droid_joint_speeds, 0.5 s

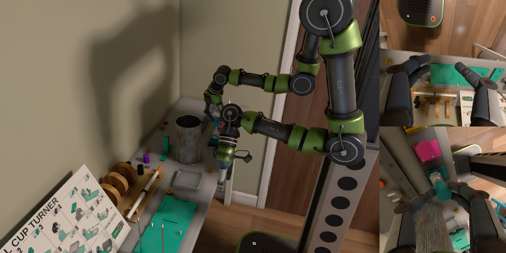R joints 3 -6 97 -5 -65 -167, 433 -244 940, -23 6 -97, -94 25 24, 21, tips 0 -21 145, 12 17 146, -12 18 146. L joints -11 -26 120 -40 -100 -84, 293 250 993, 0 0 -100, 0 100 0, 47, tips 0 33 145, 12 -31 147, -12 -31 147. Torso joints 842. Base. Camera 157 1104 1751, 25 -81 -53, -95 -30 2

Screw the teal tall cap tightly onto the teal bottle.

[-0.03, 0.00, -0.05, -0.06, 0.05, 0.04, 0.95, 0.000, 0.000, 0.000, 0.000, 0.000, 0.000, 0.000, 0.000, 0.000, 0.00, 0.00, 0.00, 0.00, 0.00, 0.00, 0.62, 0.000, 0.000, 0.000, 0.000, 0.000, 0.000, 0.000, 0.000, 0.000, 0.000, 0.000, 0.000, 0.000]
